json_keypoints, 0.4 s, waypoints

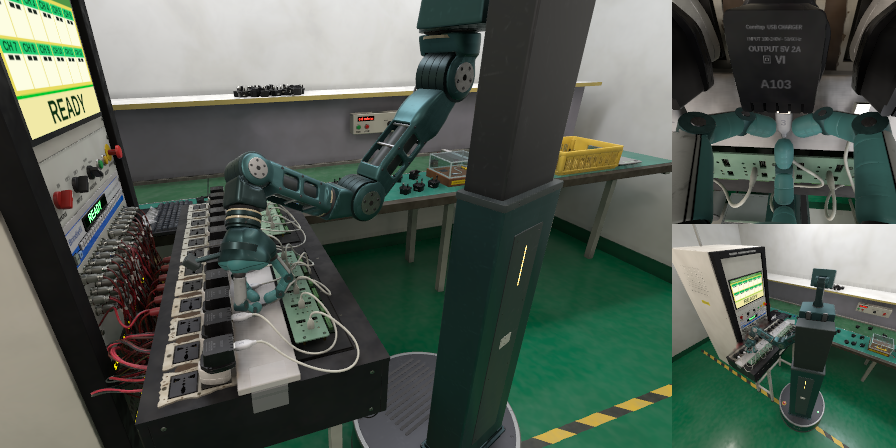R 37 523 134, -9 -9 -99, 66 -75 1, 16, tips 0 -17 136, 15 9 136, -12 7 134. Base. Camera -482 729 540, 74 -54 -41, -60 -80 -2
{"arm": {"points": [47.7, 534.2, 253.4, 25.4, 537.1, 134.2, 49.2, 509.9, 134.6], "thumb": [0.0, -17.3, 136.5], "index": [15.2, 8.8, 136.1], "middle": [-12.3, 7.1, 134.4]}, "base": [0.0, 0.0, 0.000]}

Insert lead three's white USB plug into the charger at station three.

{"arm": {"points": [46.3, 530.8, 263.5, 30.9, 531.9, 144.0, 44.0, 516.5, 143.9], "thumb": [0.0, -13.4, 134.4], "index": [9.2, 5.8, 133.1], "middle": [-10.3, 5.5, 133.9]}, "base": [-0.1, 0.0, 0.000]}
